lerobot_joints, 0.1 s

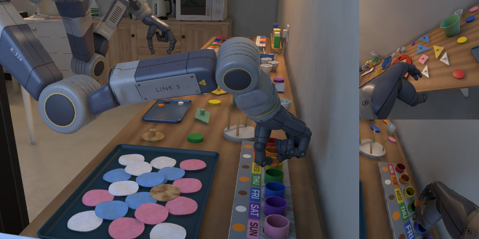R joints 5 51 -2 51 28 -75 -45, 666 -157 57, -1 1 -100, 75 66 0, 6, tips 17 31 106, 18 61 108, 7 43 68, -10 41 61, -22 40 55. L joints 96 32 -23 107 43 -105 -30, 261 552 142, 0 0 -100, -94 -34 0, 45, tips 16 -17 124, 24 -77 126, 6 -77 125, -10 -41 66, -21 -39 59. Torso joints 545. Base. Camera 621 -814 384, -19 92 -35, 98 21 -1
{"right_j1.pos": 5.0, "right_j2.pos": 51.2, "right_j3.pos": -2.4, "right_j4.pos": 50.9, "right_j5.pos": 28.1, "right_j6.pos": -75.5, "right_j7.pos": -44.7, "right_grip.pos": 6, "right_thumb_x.pos": 17.5, "right_thumb_y.pos": 31.1, "right_thumb_z.pos": 106.2, "right_index_x.pos": 17.9, "right_index_y.pos": 61.0, "right_index_z.pos": 108.3, "right_middle_x.pos": 6.6, "right_middle_y.pos": 43.5, "right_middle_z.pos": 68.3, "right_ring_x.pos": -10.3, "right_ring_y.pos": 41.0, "right_ring_z.pos": 60.7, "right_little_x.pos": -21.8, "right_little_y.pos": 40.1, "right_little_z.pos": 55.3, "left_j1.pos": 96.4, "left_j2.pos": 32.1, "left_j3.pos": -22.7, "left_j4.pos": 106.9, "left_j5.pos": 43.2, "left_j6.pos": -105.5, "left_j7.pos": -30.5, "left_grip.pos": 47, "left_thumb_x.pos": 15.5, "left_thumb_y.pos": -17.0, "left_thumb_z.pos": 124.3, "left_index_x.pos": 24.0, "left_index_y.pos": -76.8, "left_index_z.pos": 125.7, "left_middle_x.pos": 6.2, "left_middle_y.pos": -76.6, "left_middle_z.pos": 125.2, "left_ring_x.pos": -9.8, "left_ring_y.pos": -40.6, "left_ring_z.pos": 65.7, "left_little_x.pos": -21.3, "left_little_y.pos": -39.0, "left_little_z.pos": 59.2, "t1.pos": 545.4, "forward.pos": 0.0, "left.pos": 0.0, "turn_left.pos": 0.0}

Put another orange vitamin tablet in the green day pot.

{"right_j1.pos": 5.2, "right_j2.pos": 51.2, "right_j3.pos": -2.4, "right_j4.pos": 50.0, "right_j5.pos": 27.6, "right_j6.pos": -74.1, "right_j7.pos": -44.8, "right_grip.pos": 4, "right_thumb_x.pos": 17.4, "right_thumb_y.pos": 32.1, "right_thumb_z.pos": 105.3, "right_index_x.pos": 17.9, "right_index_y.pos": 58.6, "right_index_z.pos": 107.3, "right_middle_x.pos": 6.6, "right_middle_y.pos": 43.5, "right_middle_z.pos": 68.8, "right_ring_x.pos": -10.0, "right_ring_y.pos": 41.0, "right_ring_z.pos": 61.0, "right_little_x.pos": -21.4, "right_little_y.pos": 39.6, "right_little_z.pos": 55.7, "left_j1.pos": 96.4, "left_j2.pos": 32.1, "left_j3.pos": -22.7, "left_j4.pos": 106.9, "left_j5.pos": 43.2, "left_j6.pos": -105.5, "left_j7.pos": -30.5, "left_grip.pos": 46, "left_thumb_x.pos": 15.6, "left_thumb_y.pos": -17.3, "left_thumb_z.pos": 124.3, "left_index_x.pos": 24.0, "left_index_y.pos": -76.8, "left_index_z.pos": 125.7, "left_middle_x.pos": 6.2, "left_middle_y.pos": -76.6, "left_middle_z.pos": 125.1, "left_ring_x.pos": -9.9, "left_ring_y.pos": -40.6, "left_ring_z.pos": 65.0, "left_little_x.pos": -21.0, "left_little_y.pos": -38.9, "left_little_z.pos": 58.6, "t1.pos": 545.4, "forward.pos": -0.1, "left.pos": 0.2, "turn_left.pos": 0.0}
